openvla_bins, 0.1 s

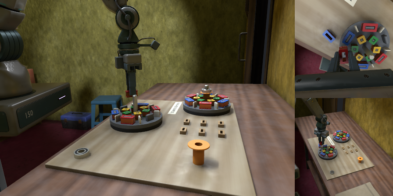R -53 -24 695, 4 97 25, 33 22 -92, 20. Camera 1042, -5 -97 -25

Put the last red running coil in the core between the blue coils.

124 132 127 127 114 124 0
